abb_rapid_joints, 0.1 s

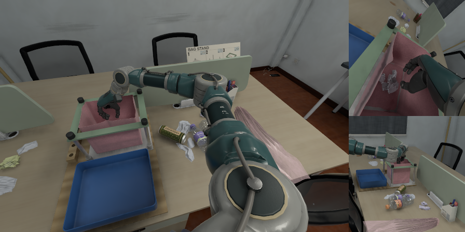R joints 75 54 -78 76 98 -53 -29, 641 -251 917, 1 0 -100, 71 70 1, 28, tips 15 25 124, 23 68 125, 6 68 126, -10 40 66, -21 39 59. Torso joints 683. Base. Head -50 45. Camera 106 -67 1407, 45 -54 -71, -76 -64 0
MoveAbsJ [74.8,54.3,-78.2,76.5,98.4,-53.3,-29.4], vmax, fine, tool0;
g_MoveTo 28.0;
Set_thumb [15.1,25.3,124.3];
Set_index [23.5,68.5,125.5];
Set_middle [6.2,68.2,125.7];
Set_ring [-10.0,40.2,66.2];
Set_little [-21.4,39.2,59.4];
Set_torso [683.5];
Set_base [0.0,0.0,0.0];
Set_head [-49.9,45.0];

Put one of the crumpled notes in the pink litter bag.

MoveAbsJ [77.8,54.8,-79.7,77.2,99.3,-54.5,-28.4], vmax, fine, tool0;
g_MoveTo 28.2;
Set_thumb [15.0,24.7,124.3];
Set_index [23.2,68.6,125.2];
Set_middle [6.0,68.6,126.2];
Set_ring [-10.1,40.3,65.7];
Set_little [-20.8,38.9,58.7];
Set_base [0.0,-0.1,0.0];
Set_head [-49.8,45.0];
